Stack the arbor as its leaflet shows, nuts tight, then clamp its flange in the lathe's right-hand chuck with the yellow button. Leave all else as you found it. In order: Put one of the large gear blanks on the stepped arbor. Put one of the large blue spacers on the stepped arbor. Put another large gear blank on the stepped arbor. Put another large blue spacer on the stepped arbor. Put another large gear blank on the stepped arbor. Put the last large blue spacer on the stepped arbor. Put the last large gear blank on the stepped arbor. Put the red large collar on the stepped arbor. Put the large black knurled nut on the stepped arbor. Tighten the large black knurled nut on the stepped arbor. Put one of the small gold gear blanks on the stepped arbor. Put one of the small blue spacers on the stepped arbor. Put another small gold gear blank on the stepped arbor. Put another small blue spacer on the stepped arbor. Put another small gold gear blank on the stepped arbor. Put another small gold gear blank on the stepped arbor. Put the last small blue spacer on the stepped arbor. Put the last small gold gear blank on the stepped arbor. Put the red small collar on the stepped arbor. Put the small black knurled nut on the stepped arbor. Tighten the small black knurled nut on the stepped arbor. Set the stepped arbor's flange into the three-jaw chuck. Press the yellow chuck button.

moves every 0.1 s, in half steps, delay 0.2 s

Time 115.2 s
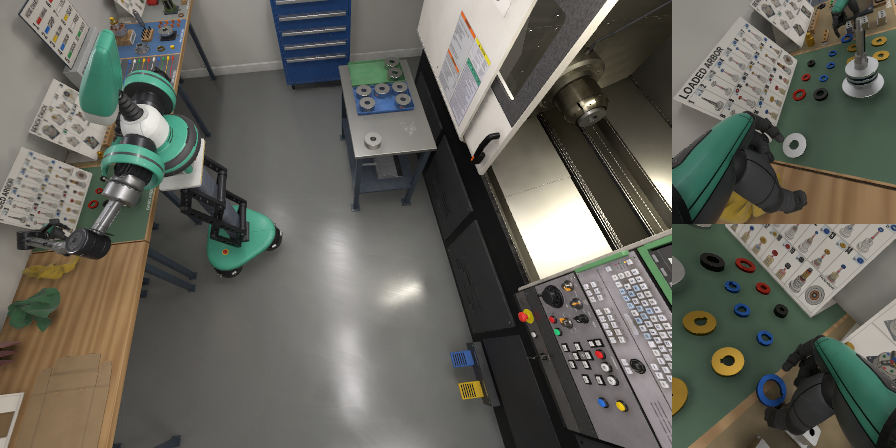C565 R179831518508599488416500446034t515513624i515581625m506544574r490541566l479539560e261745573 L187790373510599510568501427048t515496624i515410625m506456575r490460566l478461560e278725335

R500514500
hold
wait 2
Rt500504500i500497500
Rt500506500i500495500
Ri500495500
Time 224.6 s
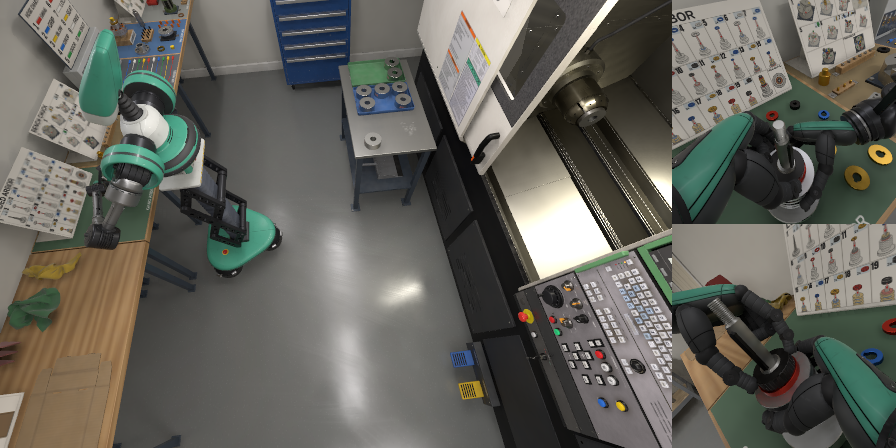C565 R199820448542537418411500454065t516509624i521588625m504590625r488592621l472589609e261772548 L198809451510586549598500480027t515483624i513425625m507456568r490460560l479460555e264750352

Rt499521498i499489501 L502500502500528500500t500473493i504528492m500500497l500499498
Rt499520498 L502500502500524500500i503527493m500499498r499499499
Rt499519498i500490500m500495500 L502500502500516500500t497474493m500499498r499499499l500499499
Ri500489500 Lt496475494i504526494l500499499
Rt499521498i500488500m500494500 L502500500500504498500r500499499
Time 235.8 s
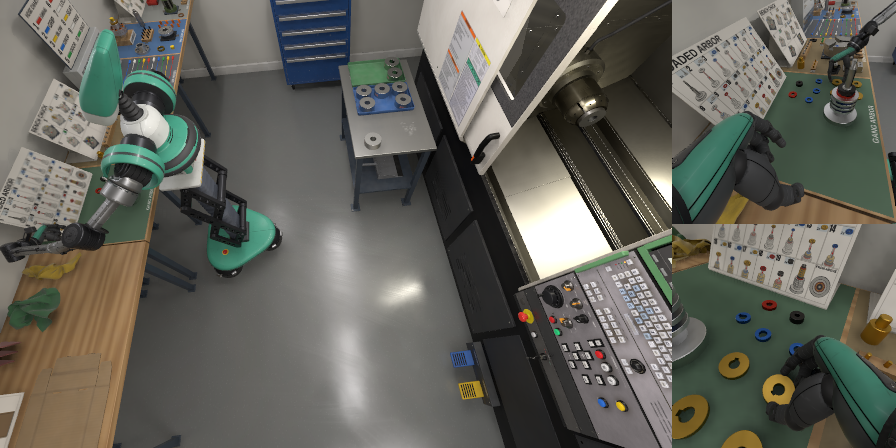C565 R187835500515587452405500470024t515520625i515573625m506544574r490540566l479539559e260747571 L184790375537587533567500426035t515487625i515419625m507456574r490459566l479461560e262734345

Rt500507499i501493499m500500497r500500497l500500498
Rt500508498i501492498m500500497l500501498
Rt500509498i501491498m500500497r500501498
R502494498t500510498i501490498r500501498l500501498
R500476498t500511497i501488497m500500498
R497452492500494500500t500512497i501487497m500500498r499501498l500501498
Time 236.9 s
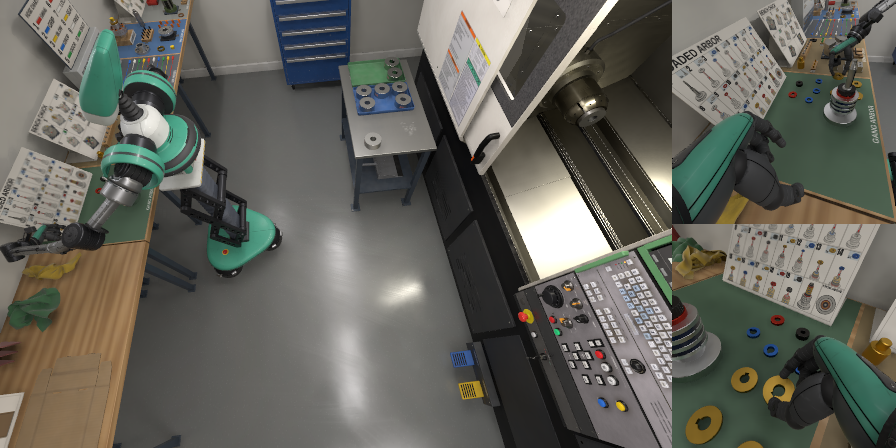C565 R187823496519587454408500461016t515525624i515568625m506544565r490542558l478541552e258742573 L184790375537587533567500426035t515487625i515419625m507456574r490459566l479461560e262734345

R496420419498452498500t502516496i502484495
R496418419498452500500t502518495i502482494e439502454
R498418417500452500500r500501499
R498418417500454500500
R498422419500456500500
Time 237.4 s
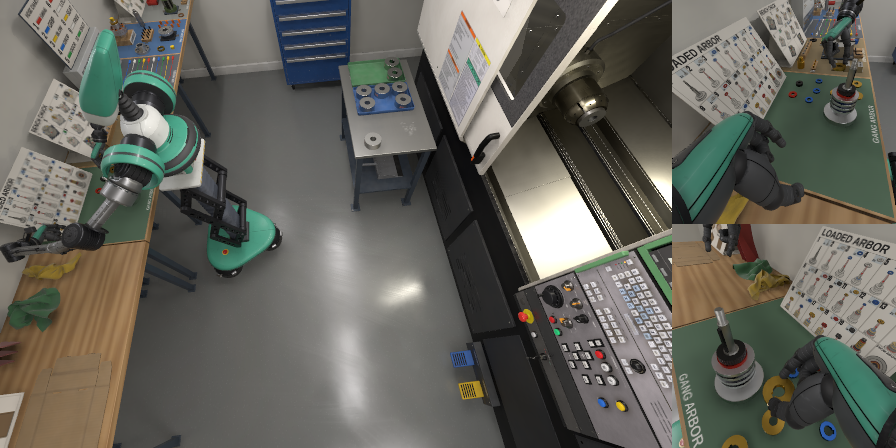C565 R187802476537586466432500427017t515524624i515568625m506545563r490542556l478542551e247744565 L184790375537587533567500426035t515487625i515419625m507456574r490459566l479461560e262734345

R497428425500458500500
R500438437500464500500
R500456456500474500500
R501474474500484500500
R501488490
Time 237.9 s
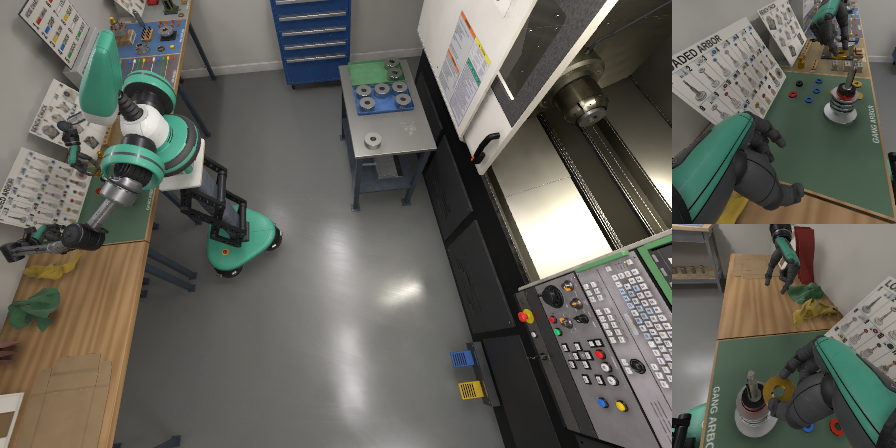C565 R187783457547587482464500407017t515524624i515568625m506545563r490543556l478542551e231742547 L184790375537587533567500426035t515487625i515419625m507456574r490459566l479461560e262734345

hold
hold
hold
R517498496
R533498490
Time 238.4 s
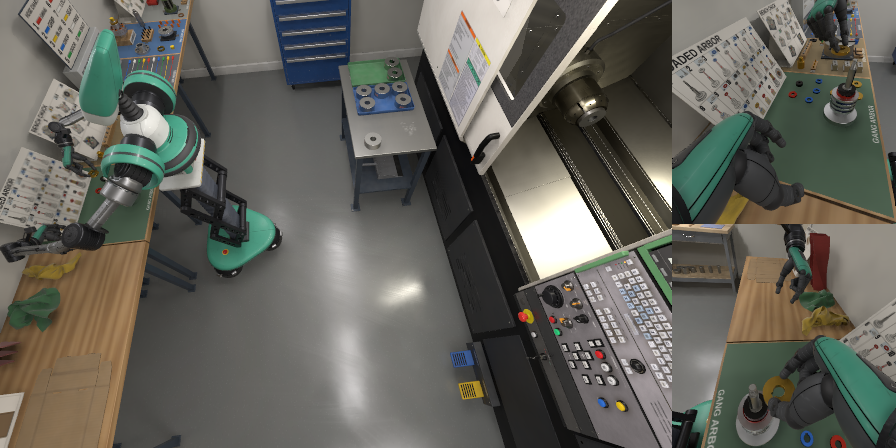C565 R187780454548587486471500404017t515524624i515568625m506545563r490543556l478542551e228742543 L184790375537587533567500426035t515487625i515419625m507456574r490459566l479461560e262734345

R546496488
R546498488498500500500e512498520
R533506494
R517516496
R504526499
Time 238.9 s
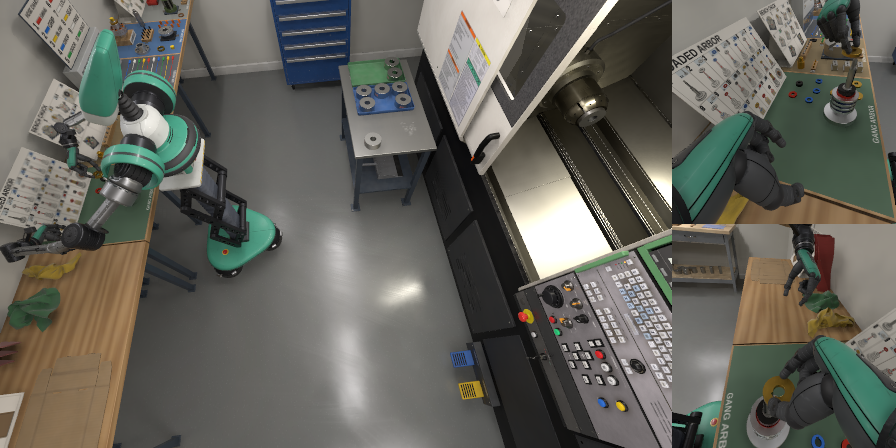C565 R195780452548587485471500404017t515524624i515568625m506545563r490543556l478542551e230742547 L184790375537587533567500426035t515487625i515419625m507456574r490459566l479461560e262734345

R500528500
R500528500
R500522500
R502512500
hold
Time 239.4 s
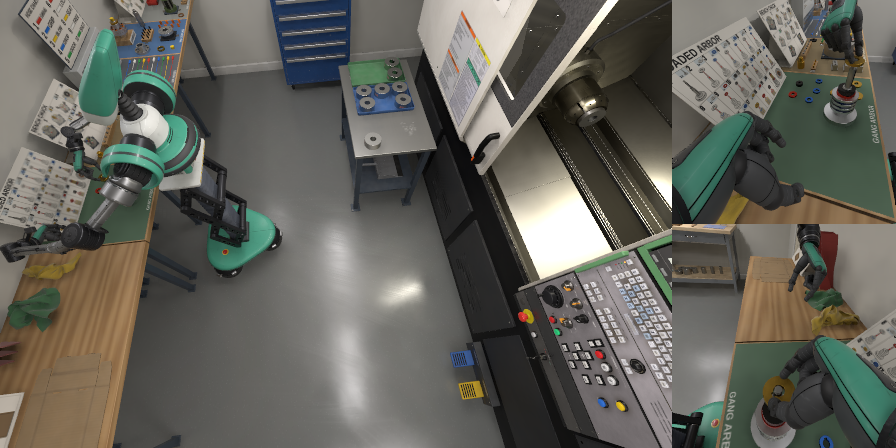C565 R197786451548586485471500404017t515524624i515568625m506545563r490543556l478542551e232744547 L184790375537587533567500426035t515487625i515419625m507456574r490459566l479461560e262734345

R500500500
hold
R500500500
R500504500
R500508500
R500510500
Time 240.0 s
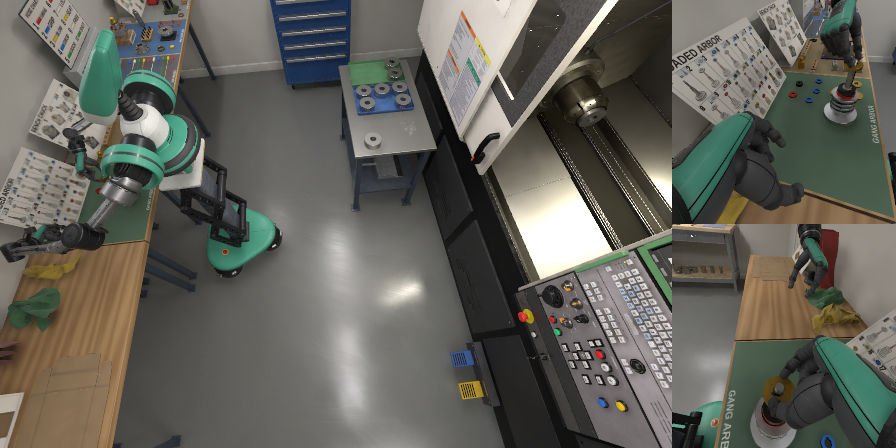C565 R197788451548586485471500404017t515524624i515568625m506545563r490543556l478542551e232745547 L184790375537587533567500426035t515487625i515419625m507456574r490459566l479461560e262734345

R500510500502500500500
R500510500
R500510500
R500510500
R500510502
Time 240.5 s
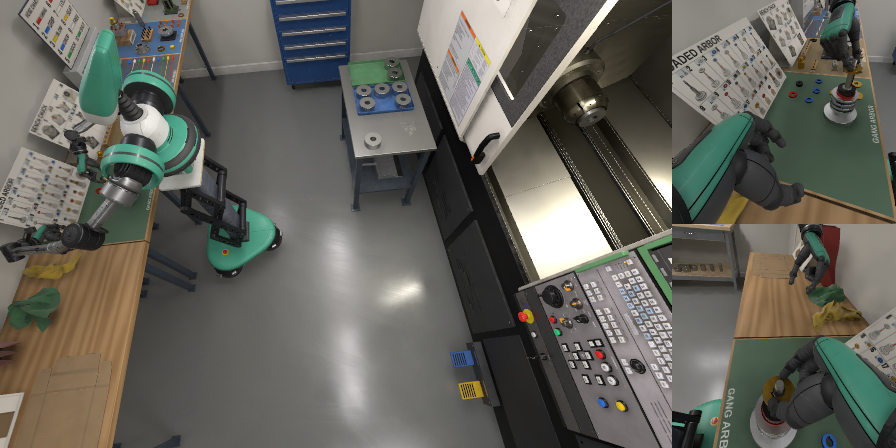C565 R197790451548587486471500404017t516524624i515568625m506545563r490543556l478542551e232746546 L184790375537587533567500426035t515487625i515419625m507456574r490459566l479461560e262734345

R500510502
R500508500500498500500
R500504500
hold
hold
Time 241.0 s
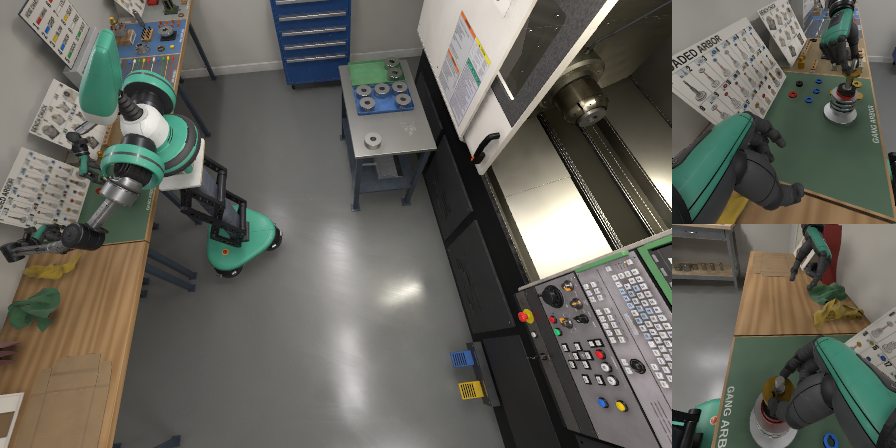C565 R197793451548587486472500404017t516524624i515568625m506545563r490543556l478542551e232747545 L184790375537587533567500426035t515487625i515419625m507456574r490459566l479461560e262734345

R500512502
R502526502
R502536500
R502538500500500502500
R500536502
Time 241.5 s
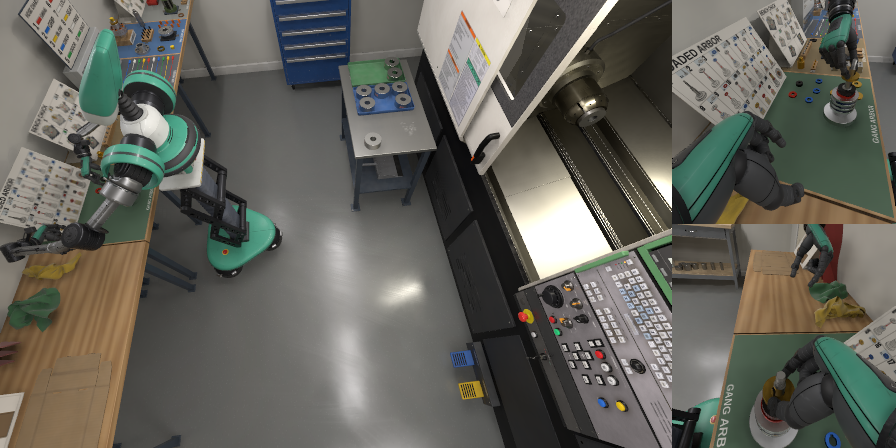C565 R197797451548587486472500404017t516525624i515568625m506545563r490543556l478542551e233748545 L184790375537587533567500426035t515487625i515419625m507456574r490459566l479461560e262734345

R500530502
R502518500
hold
hold
R500500500
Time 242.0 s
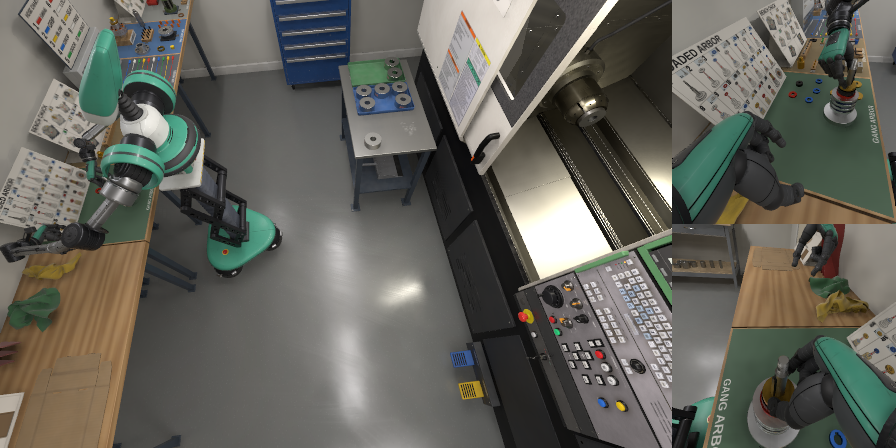C565 R197804451548587486472500404017t516524624i515568625m506545563r490543556l478542551e234751543 L184790375537587533567500426035t515487625i515419625m507456574r490459566l479461560e262734345

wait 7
Rt501518495i503483495
Rt500512497i502489497m500499503r500499502l500499501
Rt500501499i501500499m500498507r500498506l501498505
Rt499495500i500506500m500500508r500496507l500498506
Rt499494500i500507500m500501507r500498507l500499504
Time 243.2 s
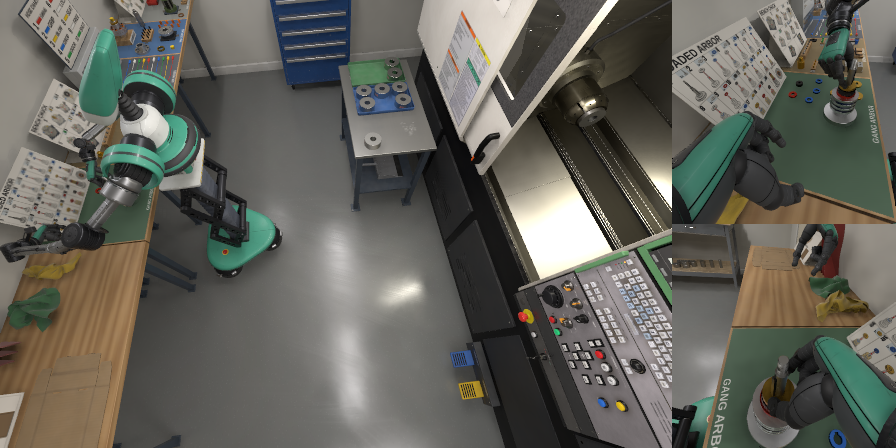C565 R197804451547587486472500404017t516525624i515568625m506545563r490543556l478542551e234751543 L184790375537587533567500426035t515487625i515419625m507456574r490459566l479461560e262734345

Rt499493501i500507501m500500506
Rt499494501i500503501r500501503l500500502
Rt500498500m500499502r500500502
Rt500501500
Rl501500501
R500496500l501499502
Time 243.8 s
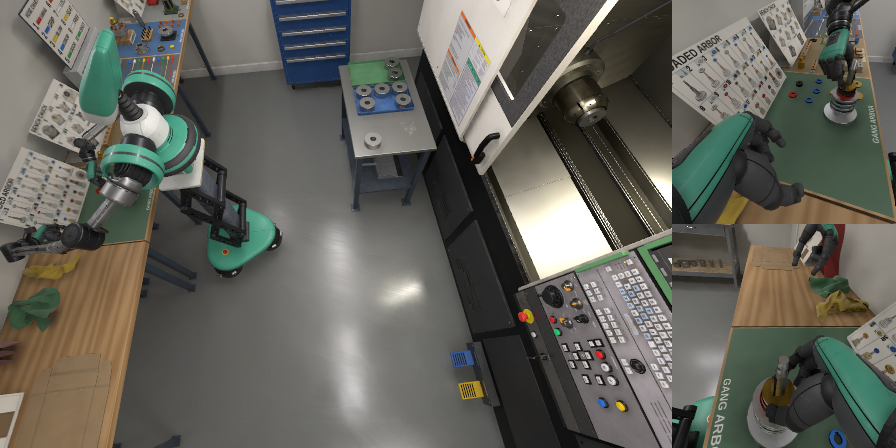C565 R197804451547587486472500404028t515517625i515576626m506543574r490540565l478540557e234751543 L184790375537587533567500426035t515487625i515419625m507456574r490459566l479461560e262734345

R496488501l501500501
R489480505l500499501
R468480512
R449488520500502500500
R438500528500506500500
R439516539500512500500
